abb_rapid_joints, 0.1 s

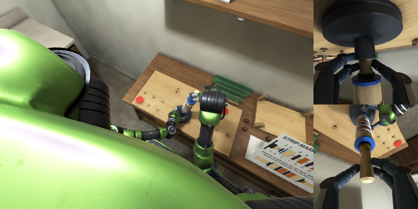R joints -33 2 138 -29 -98 -111, 461 -7 367, 33 42 -85, -77 63 1, 21, tips 0 -19 145, 12 19 146, -12 19 146. L joints -50 -14 86 -83 -62 -13, 461 3 83, 80 -37 -46, 49 85 17, 25, tips 0 19 144, 12 -28 146, -12 -17 145. Torso joints 759. Base. Camera 83 29 931, 35 20 -91, 50 -87 0
T_ROB_R: MoveAbsJ [-33.3,2.4,137.8,-29.3,-97.8,-110.7], vmax, fine, tool0;
T_ROB_R: g_MoveTo 21.0;
T_ROB_R: Set_thumb [0.0,-19.3,144.6];
T_ROB_R: Set_index [11.5,19.0,145.9];
T_ROB_R: Set_middle [-11.5,18.8,146.0];
T_ROB_L: MoveAbsJ [-49.6,-14.4,85.9,-83.2,-62.5,-12.6], vmax, fine, tool0;
T_ROB_L: g_MoveTo 24.7;
T_ROB_L: Set_thumb [0.0,19.1,144.5];
T_ROB_L: Set_index [11.5,-28.0,145.9];
T_ROB_L: Set_middle [-11.5,-17.2,145.4];
Set_torso [759.1];
Set_base [0.0,0.0,0.0];

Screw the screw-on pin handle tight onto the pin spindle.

T_ROB_R: MoveAbsJ [-44.0,6.7,132.4,-54.0,-112.4,-91.8], vmax, fine, tool0;
T_ROB_R: g_MoveTo 6.1;
T_ROB_R: Set_thumb [0.0,-16.8,144.1];
T_ROB_R: Set_index [11.5,17.0,145.4];
T_ROB_R: Set_middle [-11.5,16.8,145.5];
T_ROB_L: MoveAbsJ [-49.6,-14.4,85.9,-83.3,-62.4,-12.6], vmax, fine, tool0;
T_ROB_L: g_MoveTo 9.9;
T_ROB_L: Set_thumb [0.0,-5.3,134.1];
T_ROB_L: Set_index [11.5,-5.9,139.2];
T_ROB_L: Set_middle [-11.5,9.4,131.6];
Set_base [-0.1,0.2,0.0];
